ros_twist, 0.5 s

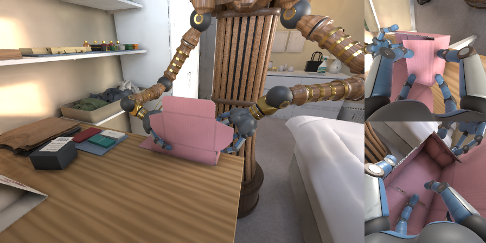R 549 -208 819, -5 85 -52, 100 0 -9, 167, tips 0 -103 179, 10 0 179, 6 83 181, -41 1 175. L 539 -3 855, 0 -69 -72, -71 51 -49, 88, tips 0 54 179, 53 0 179, 0 -53 179, -55 1 179. Base. Camera 1193 98 1235, -84 -35 -42, -38 93 -1

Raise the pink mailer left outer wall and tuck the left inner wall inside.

right_twist: {linear: {x: 0.000, y: -0.002, z: 0.000}, angular: {x: 0.00, y: 0.00, z: 0.00}}
right_gripper: {position: 0.153}
right_thumb: {thumb_x: 0.000, thumb_y: 0.000, thumb_z: 0.000}
right_index: {index_x: 0.000, index_y: 0.000, index_z: 0.000}
right_middle: {middle_x: 0.000, middle_y: 0.000, middle_z: 0.000}
right_ring: {ring_x: 0.000, ring_y: 0.000, ring_z: 0.000}
left_twist: {linear: {x: 0.002, y: -0.015, z: -0.024}, angular: {x: 0.49, y: 0.00, z: 0.00}}
left_gripper: {position: 0.090}
left_thumb: {thumb_x: 0.000, thumb_y: 0.000, thumb_z: 0.000}
left_index: {index_x: 0.000, index_y: 0.000, index_z: 0.000}
left_middle: {middle_x: 0.001, middle_y: -0.002, middle_z: 0.001}
left_ring: {ring_x: 0.001, ring_y: -0.003, ring_z: 0.000}
cmd_vel: {linear: {x: 0.000, y: 0.000}, angular: {z: 0.000}}
